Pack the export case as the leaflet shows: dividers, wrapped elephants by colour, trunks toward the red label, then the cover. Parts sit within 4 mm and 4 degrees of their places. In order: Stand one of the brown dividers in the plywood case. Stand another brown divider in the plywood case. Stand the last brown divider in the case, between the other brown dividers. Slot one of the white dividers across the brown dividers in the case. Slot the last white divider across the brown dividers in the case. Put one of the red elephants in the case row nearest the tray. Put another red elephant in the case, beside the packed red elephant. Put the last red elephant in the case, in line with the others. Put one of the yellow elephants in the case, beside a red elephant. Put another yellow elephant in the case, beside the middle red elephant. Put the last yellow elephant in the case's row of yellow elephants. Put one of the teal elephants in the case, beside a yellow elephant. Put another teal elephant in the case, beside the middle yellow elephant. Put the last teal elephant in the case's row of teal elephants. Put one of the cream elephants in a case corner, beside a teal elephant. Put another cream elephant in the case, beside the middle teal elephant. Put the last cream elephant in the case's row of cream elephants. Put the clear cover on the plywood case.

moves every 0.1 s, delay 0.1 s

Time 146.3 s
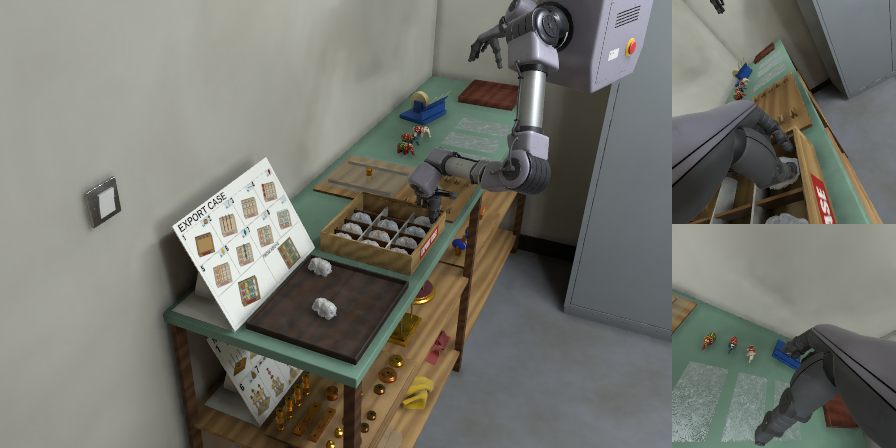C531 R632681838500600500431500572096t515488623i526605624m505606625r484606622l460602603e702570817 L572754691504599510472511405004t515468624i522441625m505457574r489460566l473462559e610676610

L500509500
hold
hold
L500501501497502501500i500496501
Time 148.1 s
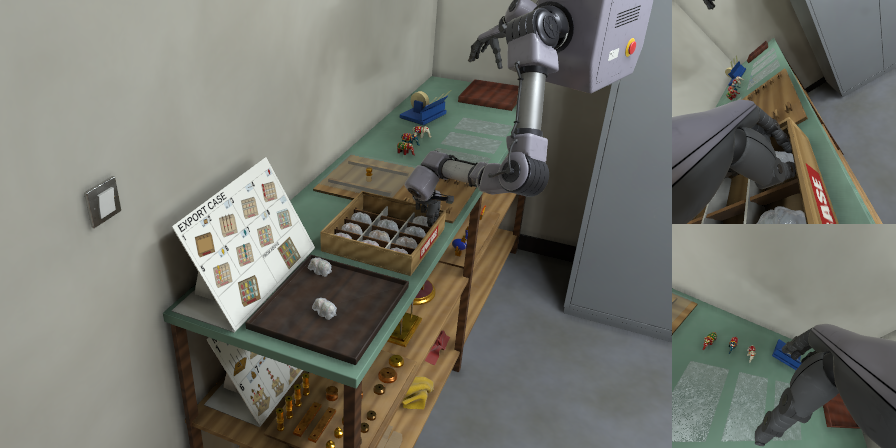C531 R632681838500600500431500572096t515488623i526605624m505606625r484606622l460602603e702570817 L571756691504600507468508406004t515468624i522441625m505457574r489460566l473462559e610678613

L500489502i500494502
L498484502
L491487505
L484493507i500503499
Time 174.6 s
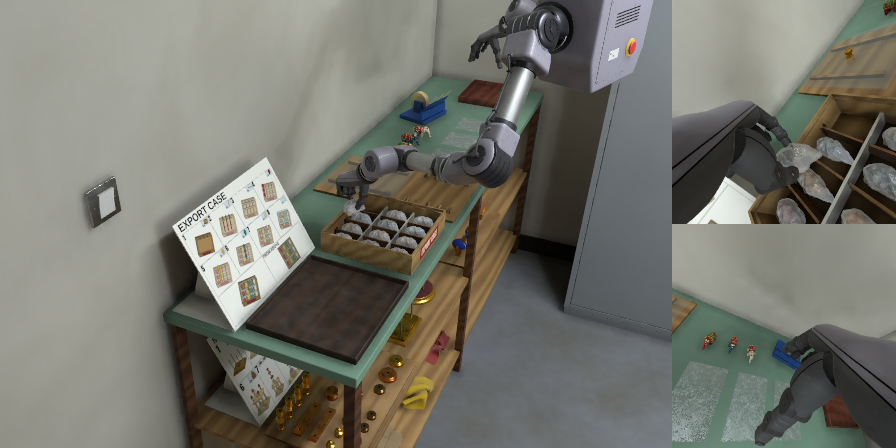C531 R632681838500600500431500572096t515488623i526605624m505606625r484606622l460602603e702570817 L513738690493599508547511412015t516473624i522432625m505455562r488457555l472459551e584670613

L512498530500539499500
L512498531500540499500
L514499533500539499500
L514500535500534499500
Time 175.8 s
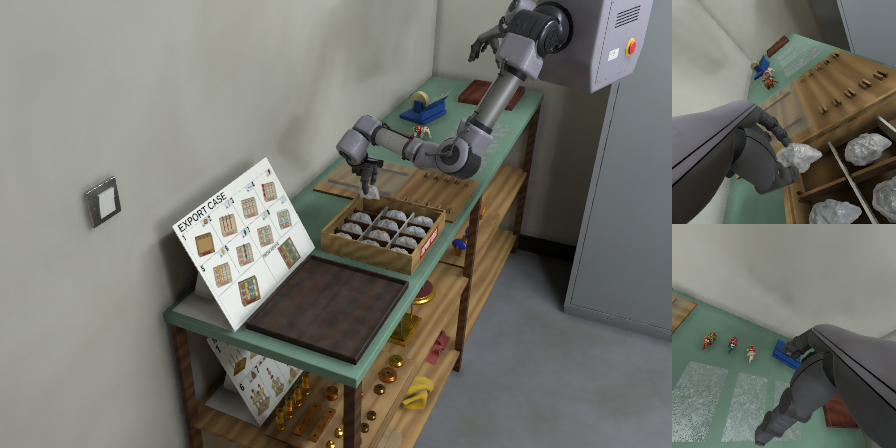C531 R632681838500600500431500572096t515488623i526605624m505606625r484606622l460602603e702570817 L524739714502600509466509407015t516473624i522432625m505455562r488457555l472459551e576681642

L500504499
L500512499
L501520500
L500525501
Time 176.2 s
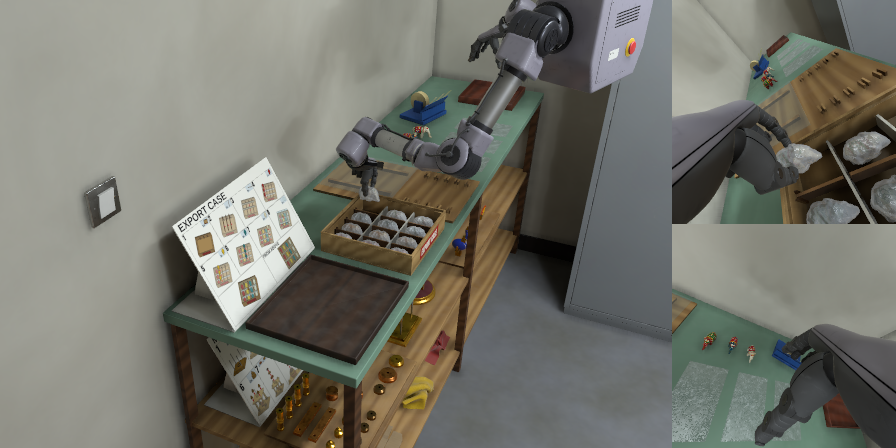C531 R632681838500600500431500572096t515488623i526605624m505606625r484606622l460602603e702570817 L524743714502600509466509407015t515474624i522433625m505455562r488457555l472459551e577682644

L500524500
L499521500
L500515500t502489497i499511497
L500507500t500499500i500501500
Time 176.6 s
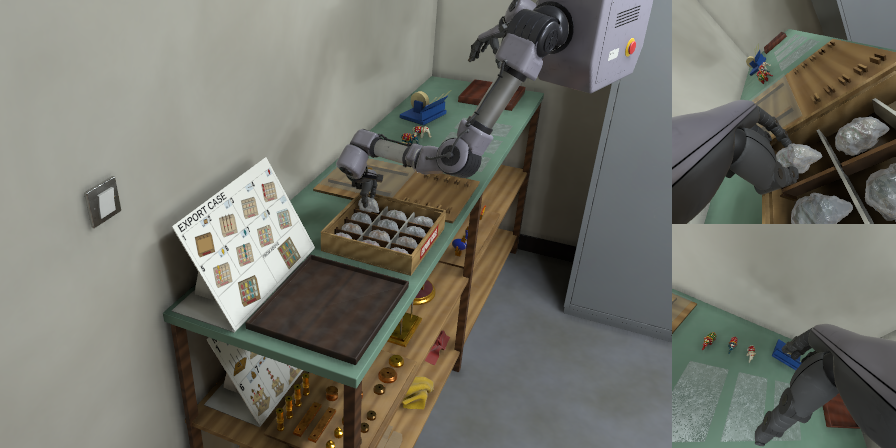C531 R632681838500600500431500573096t515488623i526605624m505606625r484606622l460602603e702570817 L524753714502600509466509407015t515474624i522433625m505455562r488457555l472459551e578684649

L500502500500500501500t500501500i500499500
L500500500
L500499500t500501500i500500499
L499497499t500502500i500499500
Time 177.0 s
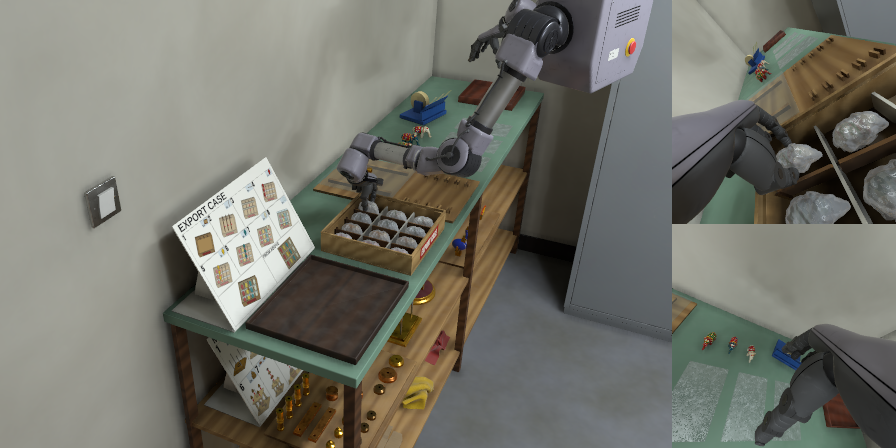C531 R632681838500600500431500572096t515488623i526605624m505606625r484606622l460602603e702570817 L524754714501600509465509407017t515475624i522431625m505455562r488457555l472459551e578684649

Lt500504500i500497500m500500501r500500501l500500501
Lm500501505r500501505l500501504
Li500499500m500501506
Lt500503500m500501505r500501505l500502503
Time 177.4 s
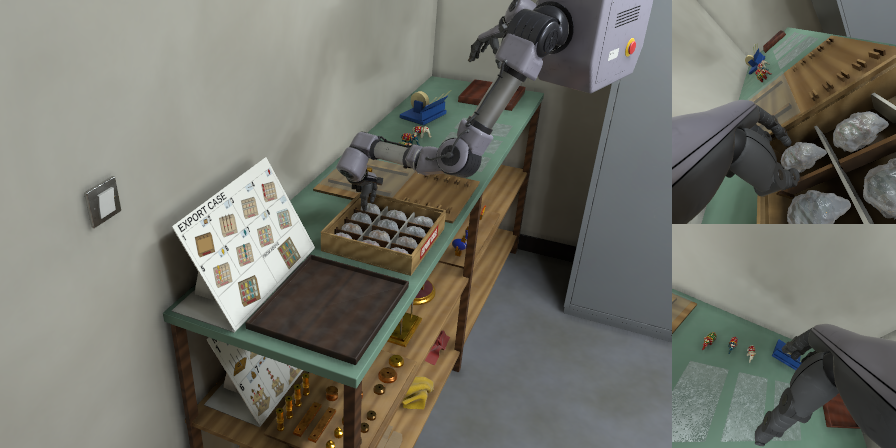C531 R632681838500600500431500572096t515488623i526605624m505606625r484606622l460602603e702570817 L524753714501600509465509407020t515477624i523429625m505455565r488458558l472460554e578684648

Lt501503500m500501503r500501502l500501502
L502502500501501499500t501498500i500502500m500501506r500502506l500502504
L504505502503502496500t500498500i500501500
L505506502503502496500t501495500i500504500m500500501r500500501l500500501
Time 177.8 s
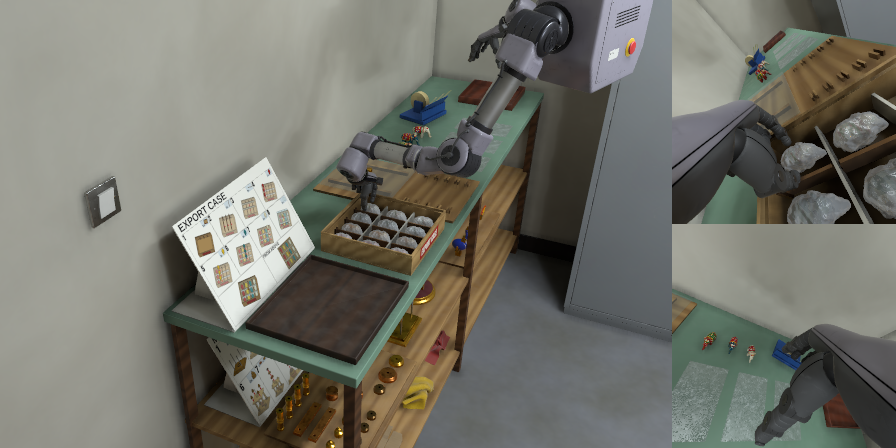C531 R632681838500600500431500572096t515488623i526605624m505606625r484606622l460602603e702570818 L524753714502600510465510407020t515478624i523430625m505457572r489460564l473462558e577683649

Lt501494499m500500497r500500497l500500498
Li500503499r500500497
Lt501493499i500503499m500500497r500500497l500500498
L502503501501500499500t500496500m500500497r500499497l500500498
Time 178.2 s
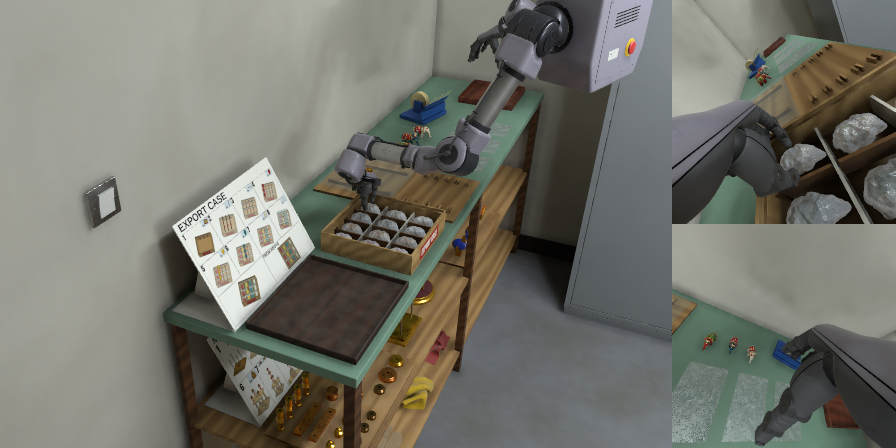C531 R632681838500600500431500573096t515488623i526605624m505606625r484606622l460602603e702570817 L525754714505599511464512408013t515474623i522434624m505457570r489460563l473462557e577684650

Lm500500497
Lt500498500m500499498r500499498l500499498
Li500501500
L500501500500498500500t500498500
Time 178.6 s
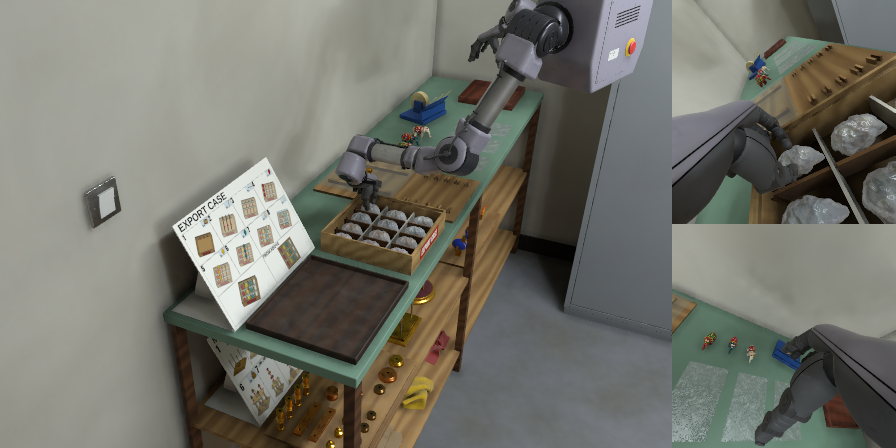C531 R632681838500600500431500572096t515488623i526605624m505606625r484606622l460602603e702570817 L525754714506599512464513408010t515471623i522435624m505456567r488459559l473461554e577683650

L500501499500493499500i500502500m500500499
L500501499499492499500t500499500i500501500
Lt500501500i500499500m500500501
L500499500500499500500m500500501
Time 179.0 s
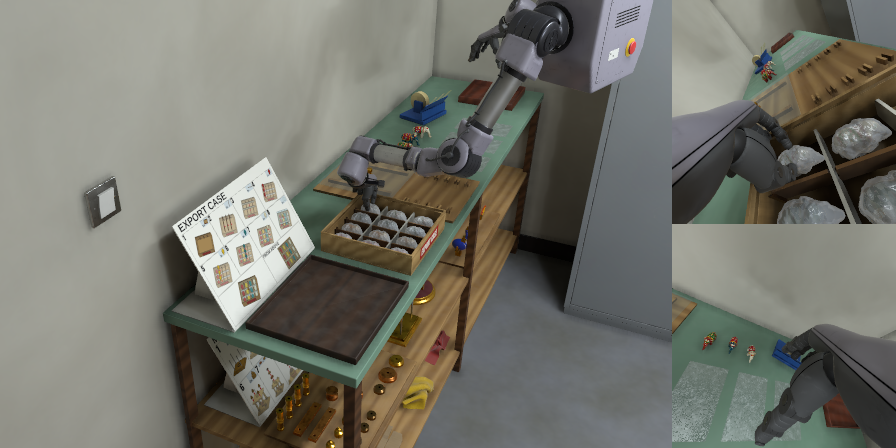C531 R632681838500600500431500572096t515488623i526605624m505606625r484606622l460602603e702570817 L525754714506599511471513405010t515470623i522435624m505456566r488459559l473461554e578684648

L500497500
hold
Lt500503500i500499500m500500502r500501502l500501502
Lt500504501i500498501m500501504r500501504l500501504
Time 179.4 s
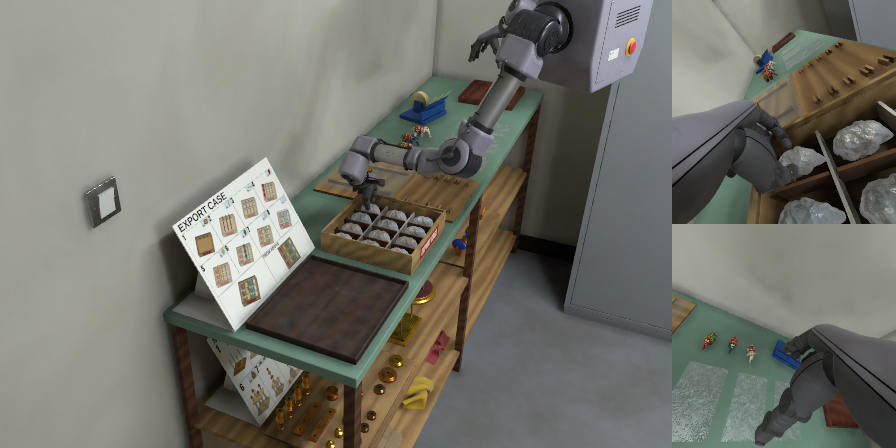C531 R632681838500600500431500572096t515488623i526605624m505606625r484606622l460602603e702570817 L525753714506599512472513405012t515472623i522434624m505456568r488459559l473462554e578684647

Lt500504501i500497501m500501505r500501505l500501504
Lm500500504r500500504l500500503
L501496499500502500500t500497500i500501500m500500503r500500503l500500502
L503491499499505501500t500494500i500504500r500500502
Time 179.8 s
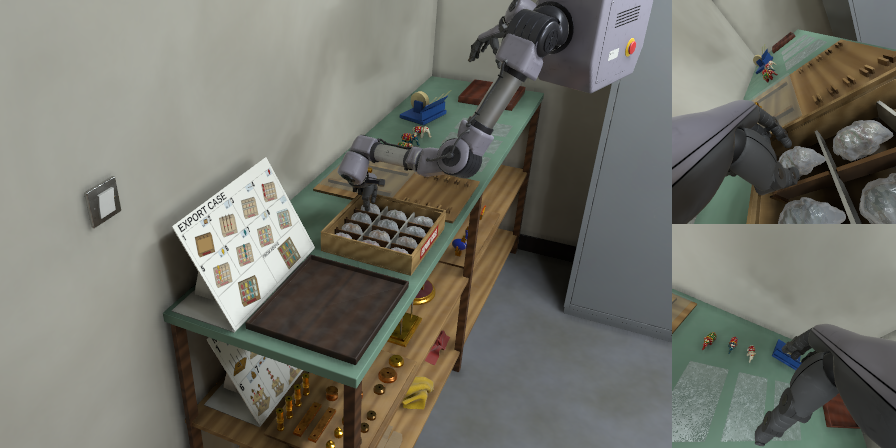C531 R632681838500600500431500572096t515488623i526605624m505606625r484606622l460602603e702570817 L525753714506599512471513405016t515475624i522432625m505457573r489460565l473462559e578684647

L507490497498509502500
L513494495498512502500t500496500i500504500
L516501494498513502500t500497500i500504500
L514508495498513502500t500500499i500501500
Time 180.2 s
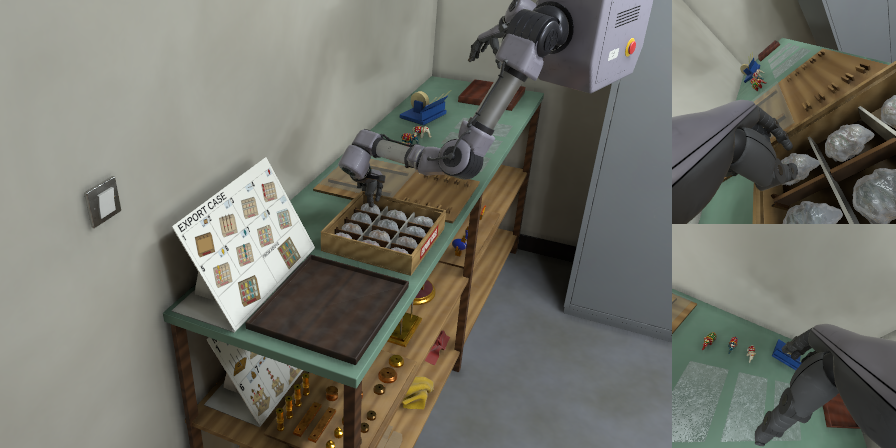C531 R632681838500600500431500572096t515488623i526605624m505606625r484606622l460602603e702570817 L530751712504600508456509411007t515469624i522437625m505457574r489460566l473462559e579684646

L509512497498512501500t500495499i499504499m500500499r500500499l500500499
L504514500498510501500t500500501i500501500m500500501r500500501l500500501
L500511501499506501500t500501500i500501500r500500501l500500501
L500506500t500496499i499505499m500500499r500500499l500500499
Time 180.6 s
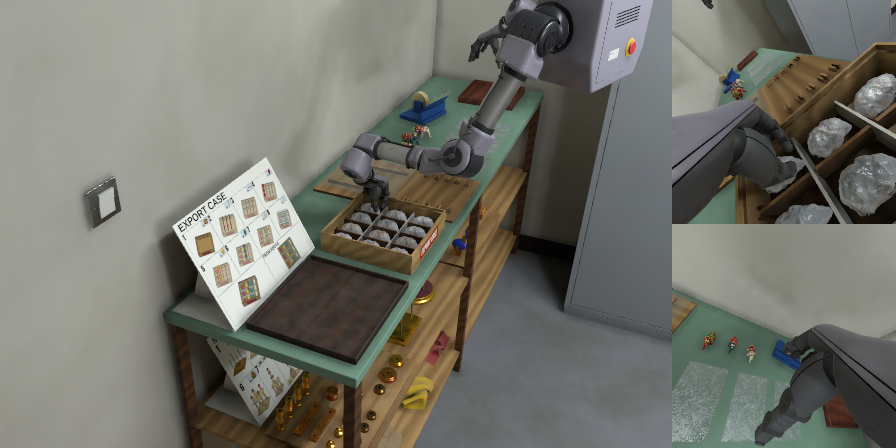C531 R632681838500600500431500573096t515488623i526605624m505606625r484606622l460602603e702570817 L532756711503600505443506418005t515468624i522439625m505457574r489460566l473462560e580685651

Lt500499500i500499500m500499500r500500499l500500499
Lt500496499i500502499m500500499
Lt501493498i500505498m500500498r500500498l500500498
L500500501501498499500t500502501i500499501m500500501r500500501l500500501
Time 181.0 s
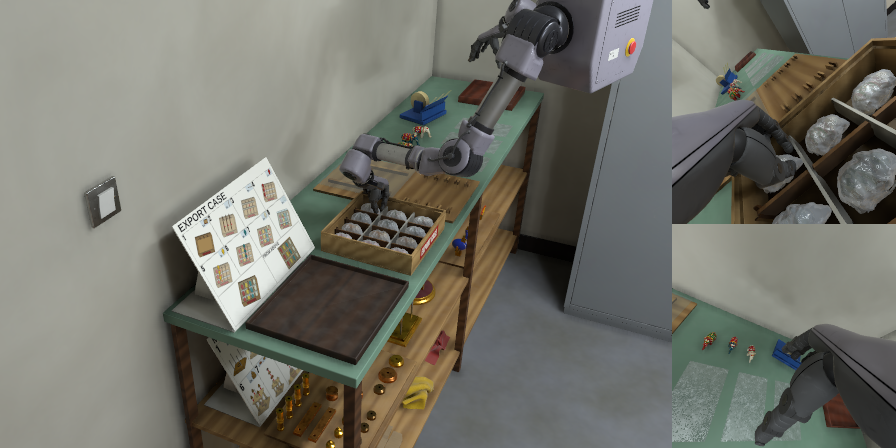C531 R632681838500600500431500572096t515488623i526605624m505606625r484606622l460602603e702570817 L532756711503600505443506418000t515463623i521443624m505457573r489460565l473462558e580685651

L500501502504494497500
L500502501505493497500
L500501500503496499500t499503500
Lt500501500
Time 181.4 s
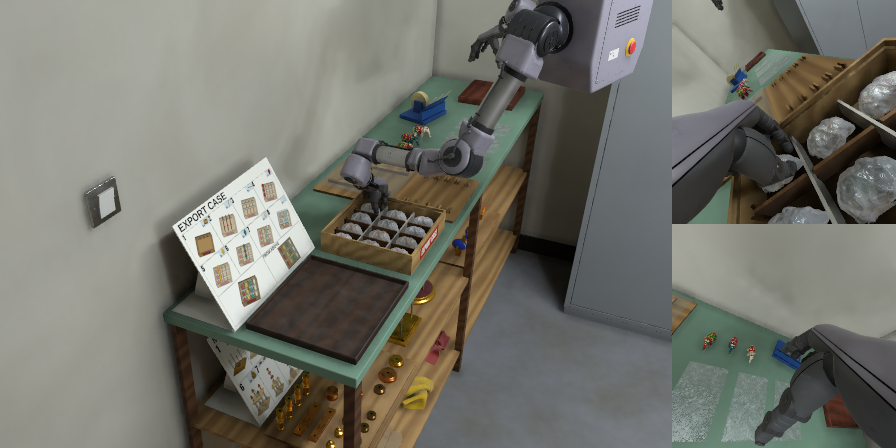C531 R632681838500600500431500572096t515488623i526605624m505606625r484606622l460602603e702570817 L532757712506599511450512414004t515467625i522440626m505456574r489460566l473462560e580685649

hold
hold
L500498500501500500500
L500495500
L500488500
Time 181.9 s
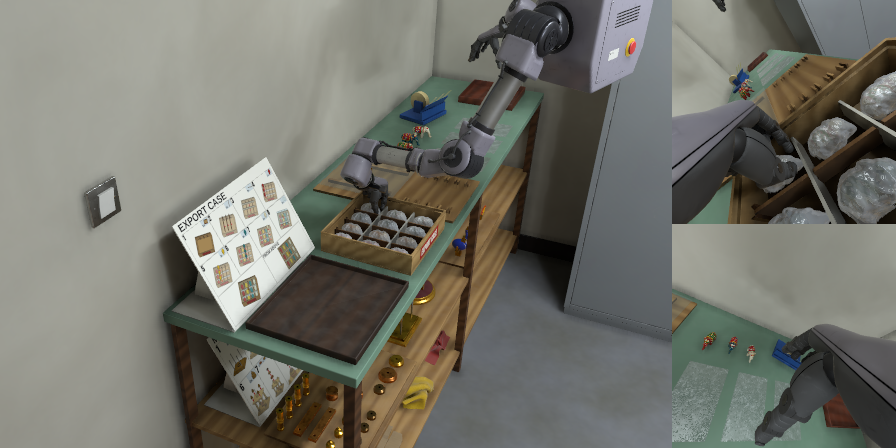C531 R632681838500600500431500572096t515488623i526605624m505606625r484606622l460602603e702570817 L532756712506599512450513414005t515468625i522440626m505456575r489460566l473462560e580685648

L498483501
L490486504
L482493508
L480497509
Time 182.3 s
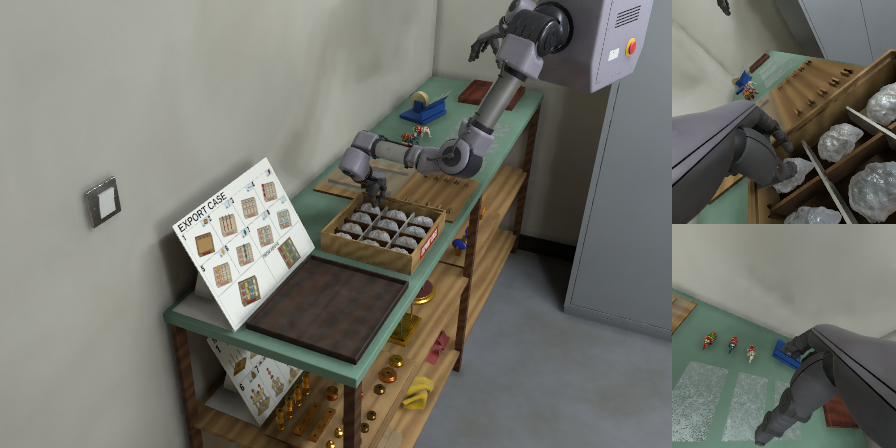C531 R632681838500600500431500572096t515488623i526605624m505606625r484606622l460602603e702570817 L529750713506599512450513414005t515468625i522440626m505456575r489460566l473462560e577683649

L484499507
L491500503
hold
hold
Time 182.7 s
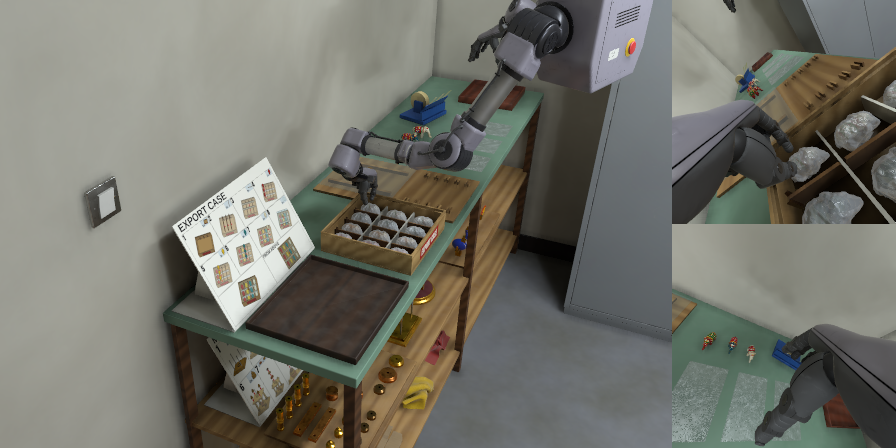C531 R632681838500600500431500572096t515488623i526605624m505606625r484606622l460602603e702570817 L524750715506599512450513414005t515468625i522440626m505456575r489460566l473462560e573682653

hold
L501505500500495499500t500503500i500497500
L503509499499489499500t500507500i501493500
L504511498499488499500t500507500i501493500
L503509498500490499500
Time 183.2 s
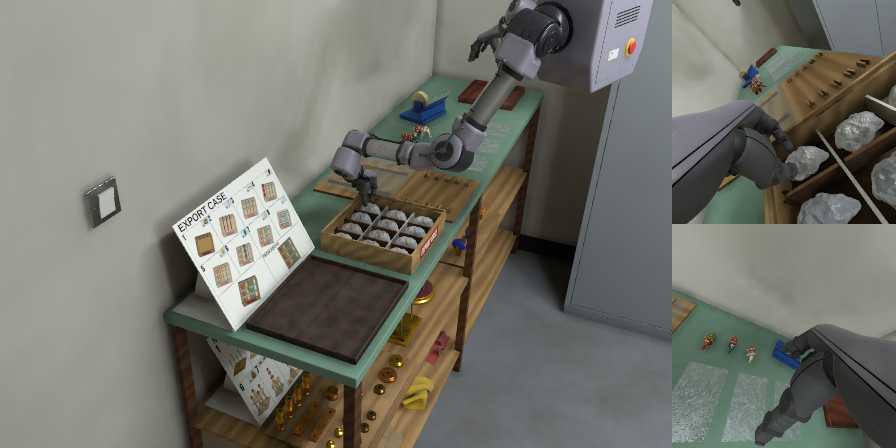C531 R632681838500600500431500572096t515488623i526605624m505606625r484606622l460602603e702570817 L525752715506599511459513410011t515472625i522435626m505456575r489460566l473462560e576683651

L501505499500494499500
Li500498500
hold
Lt500497500i500500501
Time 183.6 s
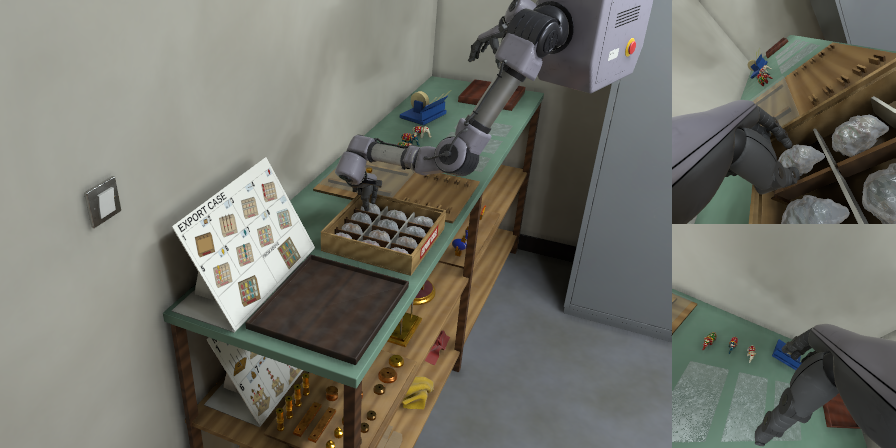C531 R632681838500600500431500572096t515488623i526605624m505606625r484606622l460602603e702570817 L525754714506599512465513407015t515475625i522434625m505456575r489460566l473462560e577683650

Lt500494500i500504501
Li500505500
Lt500495500i500501500
Lt500498499i500504499
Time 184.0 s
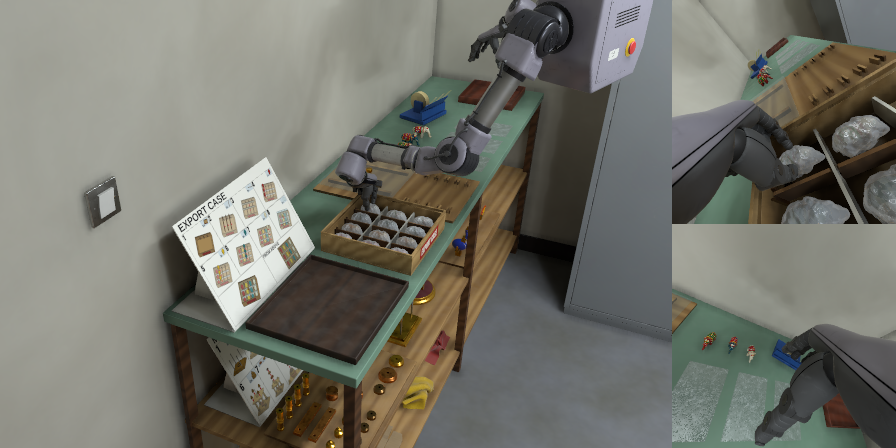C531 R632681838500600500431500572096t515488623i526605624m505606625r484606622l460602603e702570817 L525754715506599512465513407010t515470625i522435626m505456575r489460566l473462560e577684650

Lt500494498i499508498m500500497r500500498l500500498
L501501500500499500500r500500497
L500501499500495500500t501495499m500500497l500500497
L499501498499492499500t501496499i500505498m500500498
Lt501499500i500501500m500500501r500500501l500500501
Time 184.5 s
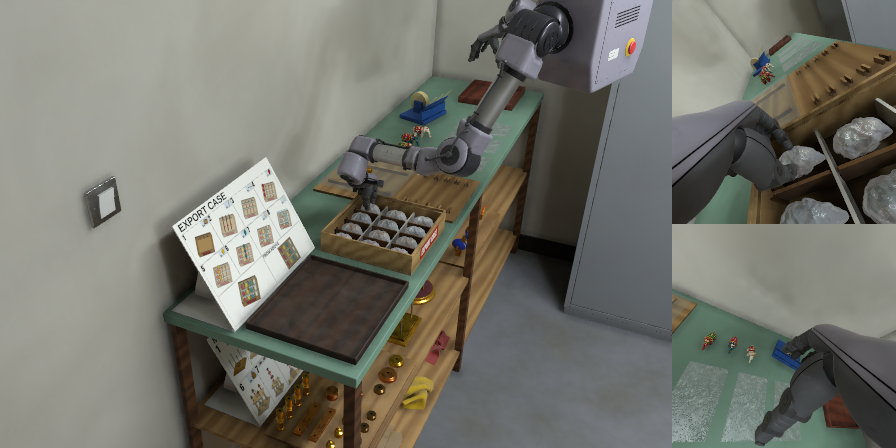C531 R632681838500600500431500572096t515488623i526605624m505606625r484606622l460602603e702570817 L525754715506599512471513405009t514470624i522437626m505456571r489460563l473462557e578684648

L500501499500498500500t500501500i500499500
hold
Lt500501500i500499500r500500501
Lt500501500i500499500
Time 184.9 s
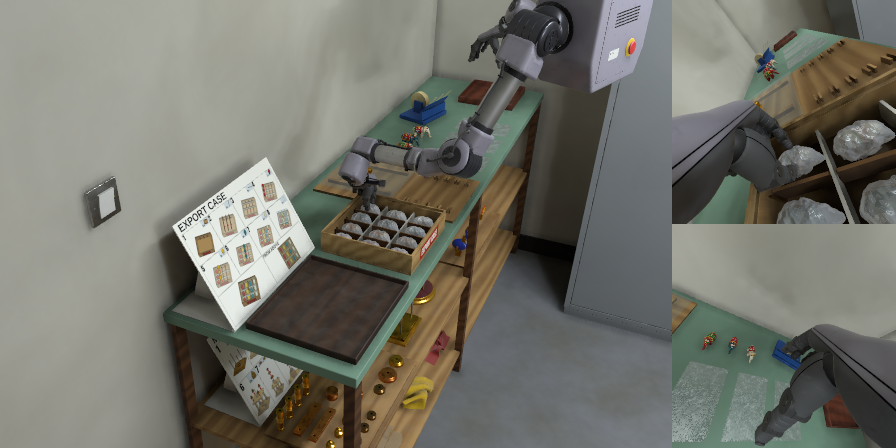C531 R632681838500600500431500572096t515488623i526605624m505606625r484606622l460602603e702570817 L525754714506599512473513405011t514471624i522435626m505456573r489460565l473462558e578684648

Lt500504500i500497500
Lt501506500i501494500m500500501
Lt501504500l500500501
Lm500500501r500500501
Li500494500m500500501
L500499501
L500497501t500503500
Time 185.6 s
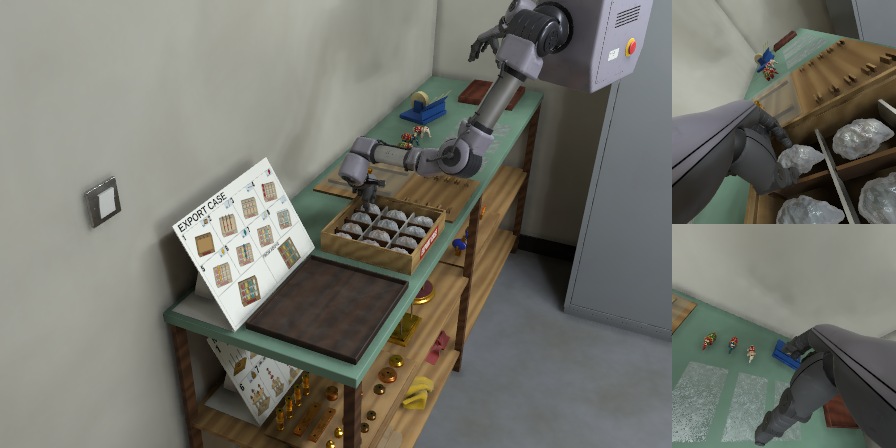C531 R632681838500600500431500572096t515488623i526605624m505606625r484606622l460602603e702570817 L525754714506599512473513405015t515475624i522433625m505456574r489460566l473462559e578684647

Lt500503501
Lt500501500i500496500
hold
Li500496501
L501499501
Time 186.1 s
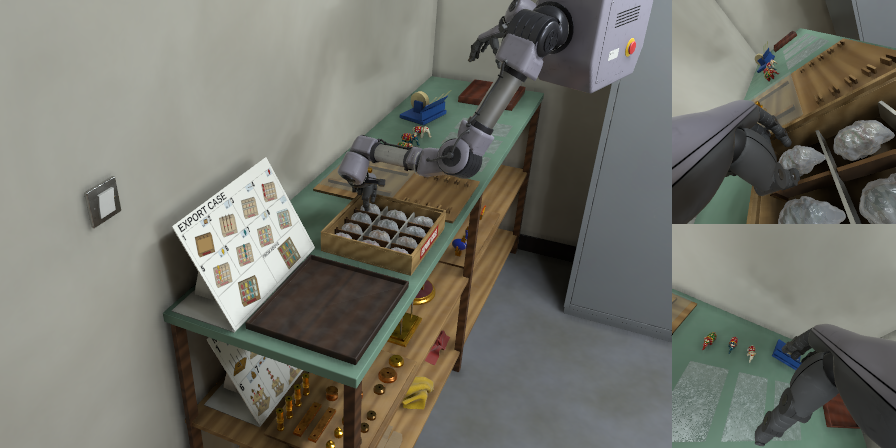C531 R632681838500600500431500572096t515488623i526605624m505606625r484606622l460602603e702570817 L525753714506599512473513405018t515476624i523430625m505456574r489460566l473462559e578684647

L501493501
L500487501i500497501
L500480501
L500476500i500501500
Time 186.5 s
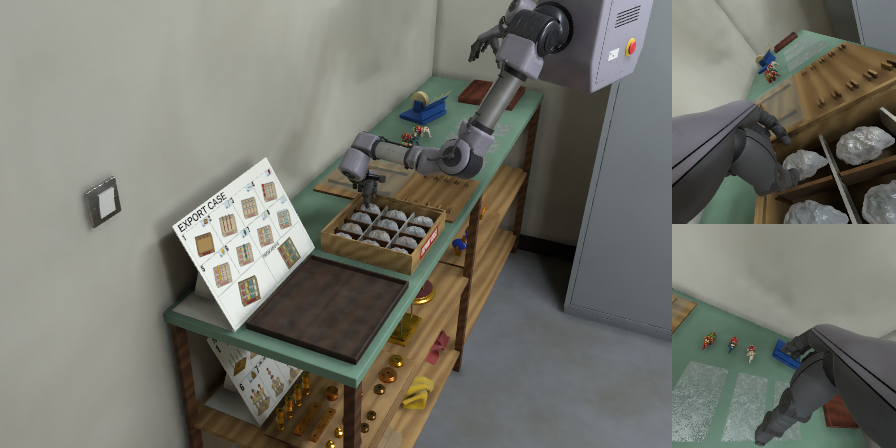C531 R632681838500600500431500572096t515488623i526605624m505606625r484606622l460602603e702570817 L525748714506599512473513405020t515477624i523427626m505456574r489460566l473462559e578683644

L500479499i500503499
L500485499i500504499
L501492501
Li500501500
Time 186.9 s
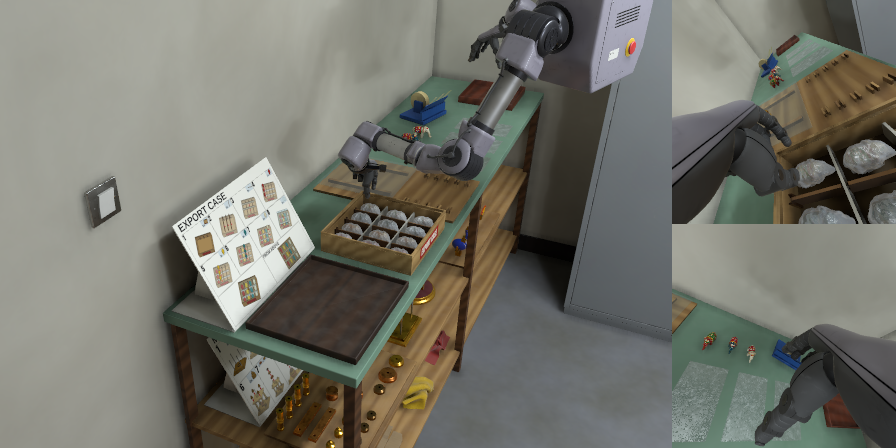C531 R632681838500600500431500572096t515488623i526605624m505606625r484606622l460602603e702570817 L525741714506599512473513405018t515477624i522431625m505456574r489460566l473462559e577681640

L500500500
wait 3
Lt500501501i500498501m500500501
Lt500508502i501489503m500499512
Lt500520502i502479502m500488533
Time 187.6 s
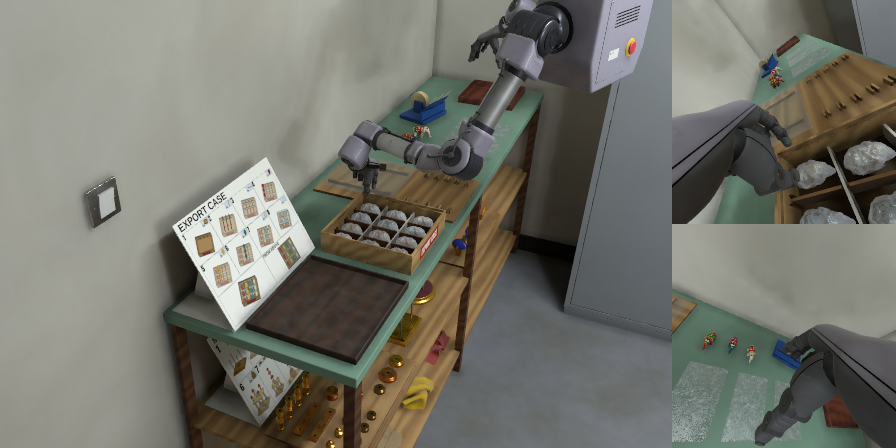C531 R632681838500600500431500572096t515488623i526605624m505606625r484606622l460602603e702570817 L525741714506599512473513405022t515479625i523427627m505457577r489460566l473462559e577681640

Lt500529499i503470498m500459546
Lt500527497i502477497m500446537
Li501485497m500452517
Lm500473502
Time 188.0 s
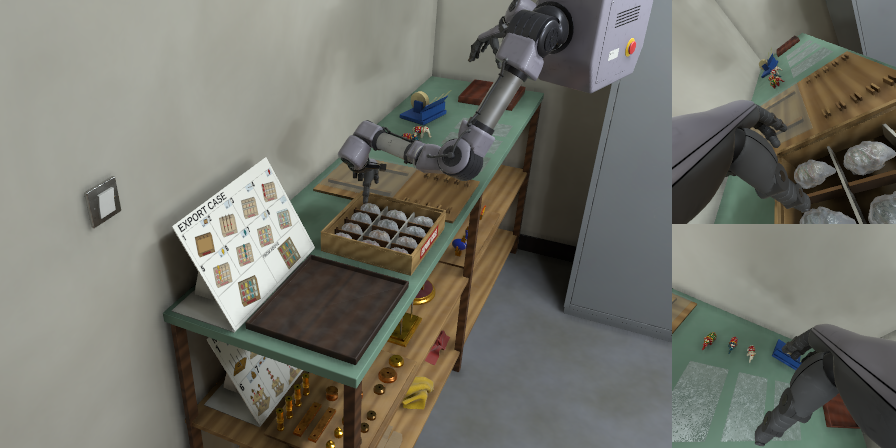C531 R632681838500600500431500572096t515488623i526605624m505606625r484606622l460602603e702570817 L525741714506599512473513405094t515510624i526396625m505405626r489460566l473462559e577681640

hold
Lm500496499
L500500505t500497501i499506501m500504500
L500500513499499500500t500494501i499510501m500508500
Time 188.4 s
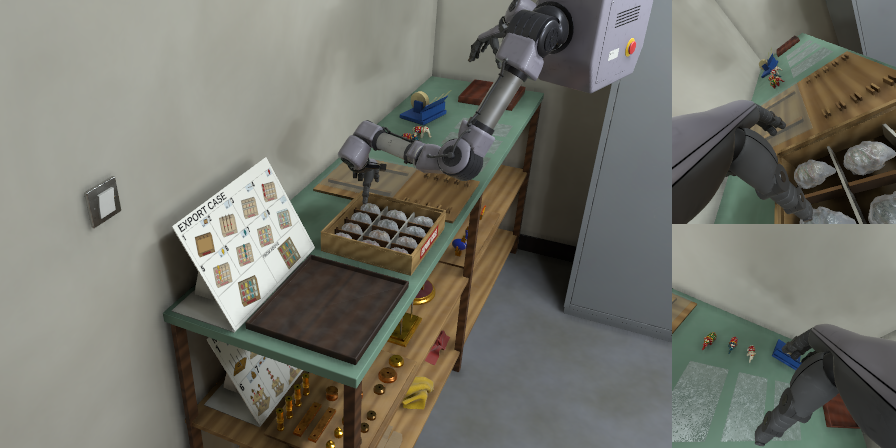C531 R632681838500600500431500572096t515488623i526605624m505606625r484606622l460602603e702570817 L525741715506599512473513405096t515511623i526396625m505395625r489460566l473462559e577682641

L501500525499497500500t500491501i499512501m500511500
L502501537498493501500t500490500i499511500m500511500
L503501547497490502500t500490500i499510500m500511500
L504500554497489502500t500489500i499510500m500511500
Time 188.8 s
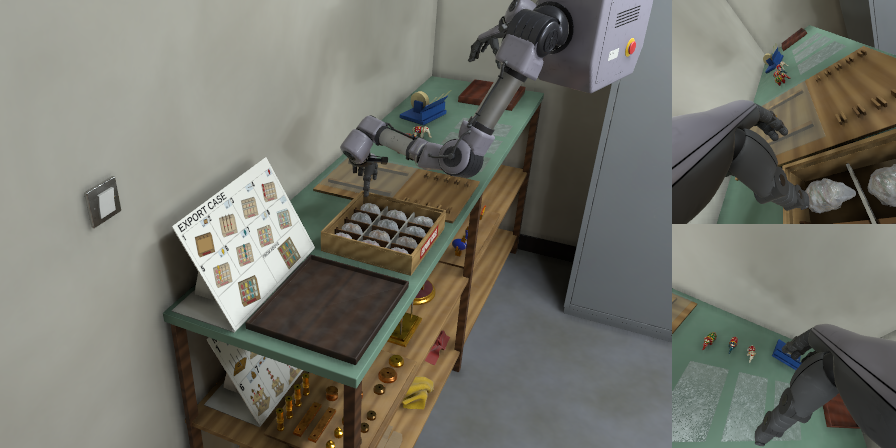C531 R632681838500600500431500573096t515488623i526605624m505606625r484606622l460602603e702570817 L526742729504599509482510402074t515499624i524411625m505409625r489460566l473462559e582687655

L503500557497488501500t500489500i499510500m500511500
L503500558496487501500t500489500i499511500m500511500
L503500558496487502500t500489500i499511500m500511500
L503501559496487502500t500489500i500505500m500510500
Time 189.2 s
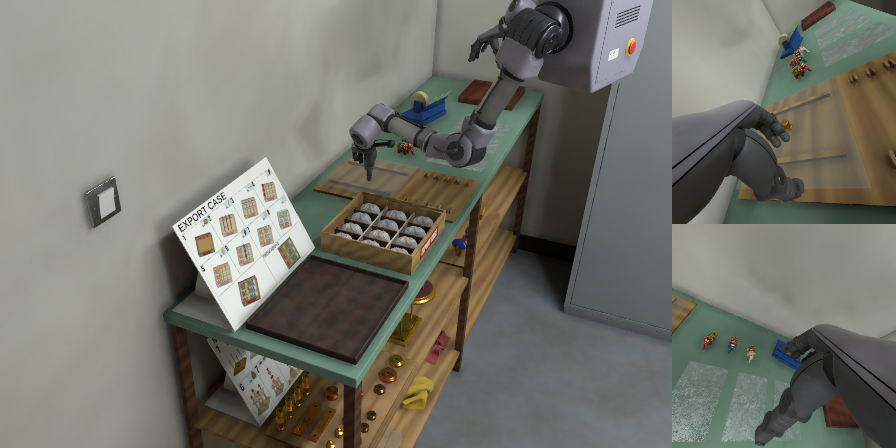C531 R632681838500600500431500573096t515488623i526605624m505606625r484606622l460602603e702570817 L527742753502600505500505400047t515486624i523425626m505423625r489460566l473462559e588688679

L503502556496488501500t500490500i500505500m500505500
L502504549497490501500t500501500i500502500m500501500
L502508537498493501500t500497499i500506499m500503499r500500498l500500499
L502511523t500499500i500501500m500502500r500501500l500500501
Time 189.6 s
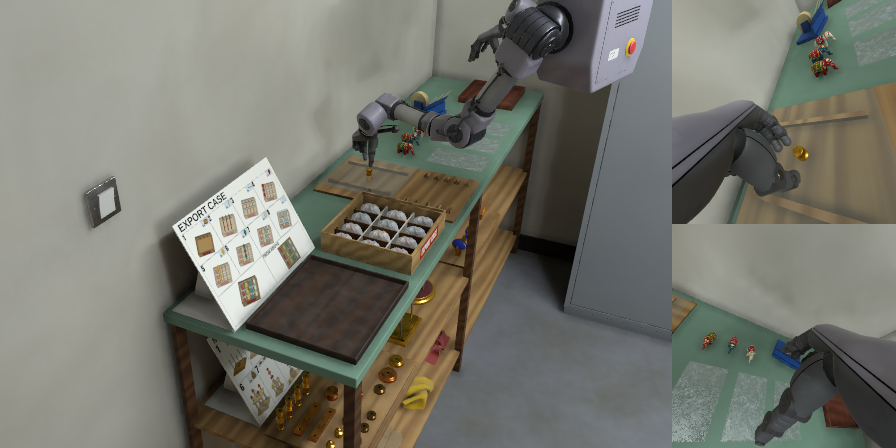C531 R632681838500600500431500573096t515488623i526605624m505606625r484606622l460602603e702570817 L528744774501600500514500401036t515480624i523430625m505429625r489460566l473462559e590682700

L501510510499499501500t500498500i500501500m500501500r500500501l500500501
L500506504t500495500i500502500m500501500r500500499l500500499
Lt500498500i500499500m500500501r500499500l500500499
Lt500499500i500499500l500501500
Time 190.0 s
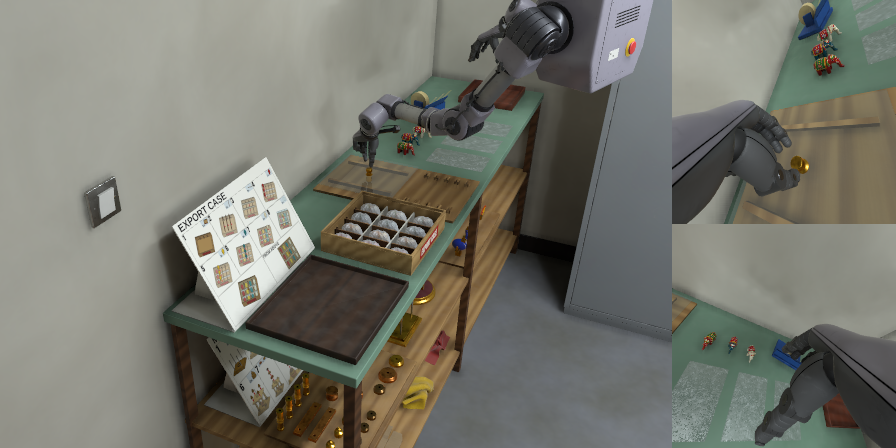C531 R632681838500600500431500572096t515488623i526605624m505606625r484606622l460602603e702570817 L529747777500600499515499401030t515475624i522431625m505430625r489460565l473462559e590681703

Lm500499500r500500501l500500501
L500503499
L500508499
L500513499
L500517500
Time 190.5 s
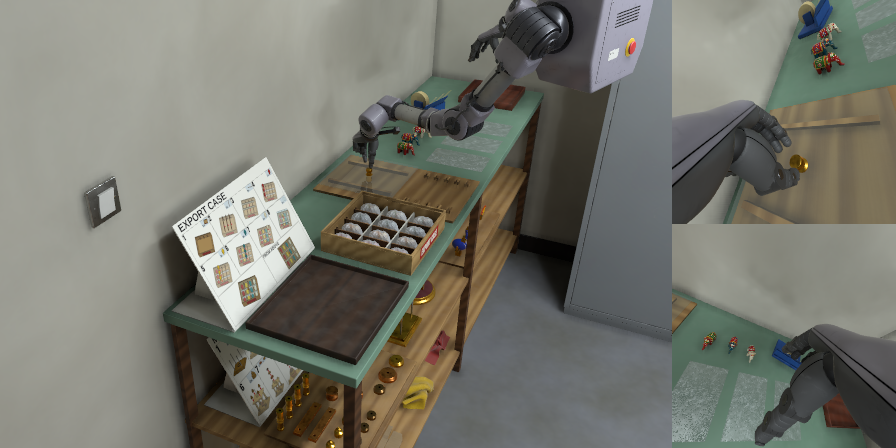C531 R632681838500600500431500572096t515488623i526605624m505606625r484606622l460602603e702570817 L529749777500600499515499401031t515476624i523430625m505430625r489460566l473462560e589680703

L500517500501500500500
L500514500
L500510500t500497500i500503500m500503500
L500505501t500495500i500505500m500505500
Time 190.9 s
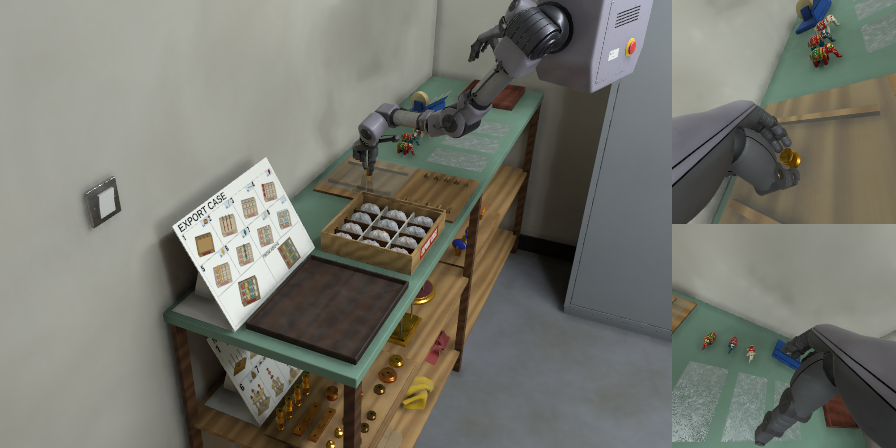C531 R632681838500600500431500572096t515488623i526605624m505606625r484606622l460602603e702570817 L528756777500600500515500401031t515476624i523430625m505430625r489460566l473462560e587679704

hold
Lt500496500i500505500m500505500
Lt500496500i500505500m500505500
Li500505500m500505500
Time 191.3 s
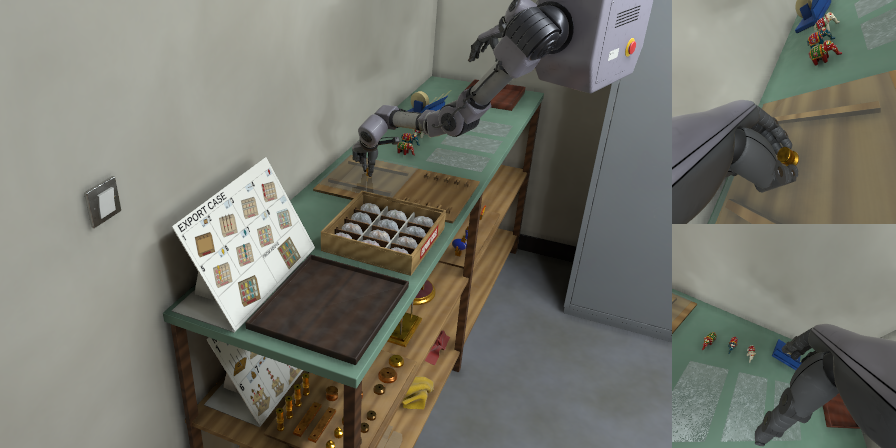C531 R632681838500600500431500572096t515488623i526605624m505606625r484606622l460602603e702570817 L528756777500600500515500401020t515471624i522436625m505436625r489460566l473462560e587678704

Lt500496500i500500499m500505500
Lt501500500i500502500m500501500
L500501499t501494499i500505499m500502499r500500499l500500499
Lt501488496i499509498m500505497r500500497l500500497
hold
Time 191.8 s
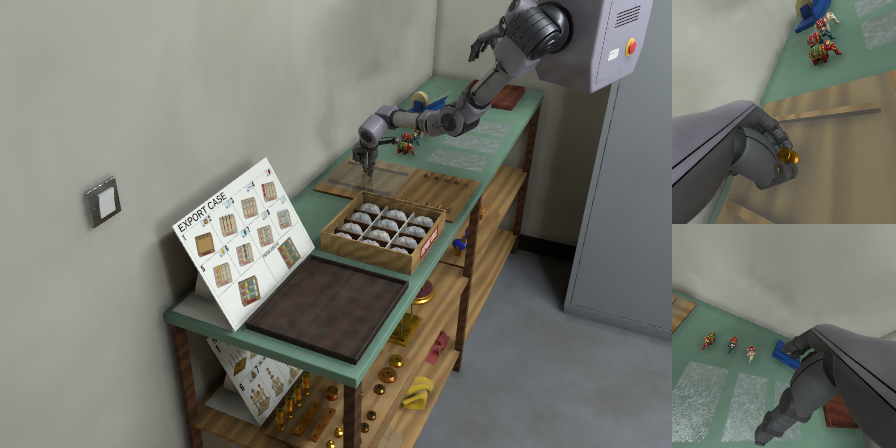C531 R632681838500600500431500572096t515488623i526605624m505606625r484606622l460602603e702570817 L528756777500600500515500401015t515468624i522438626m505439625r489460565l473462559e587678704

Lt501488496i499508497m500507497r500500497l500500497
Li499508498r500500497l500500498
L500494500l500500498
L500484500r500500497l500500498
L500469500t501487496l500499498
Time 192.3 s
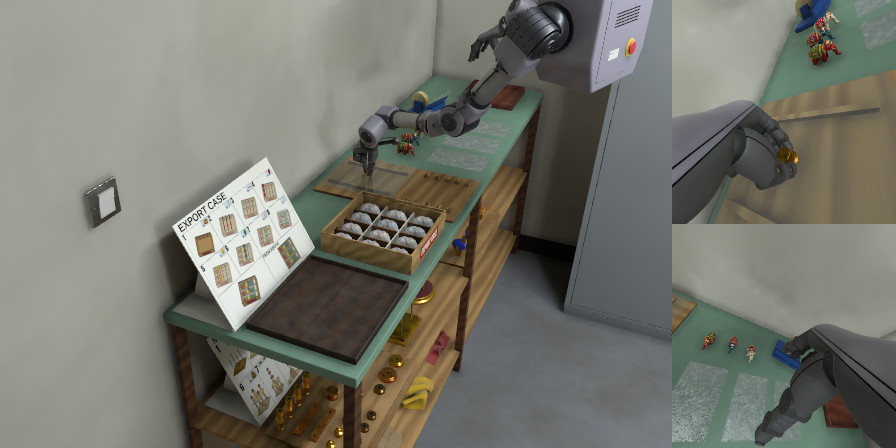C531 R632681838500600500431500572096t515488623i526605624m505606625r484606622l460602603e702570817 L529755776500600500515500401013t515468624i522439626m505440625r489460561l473462555e588680703

L500454500t501486496i499508497r500499497l500499498
L501456487t501484495i499509497m500506498l500499498
L502468467500500501500t502483495i499510497r500499498l500499498
L503485451m500507497r500499498
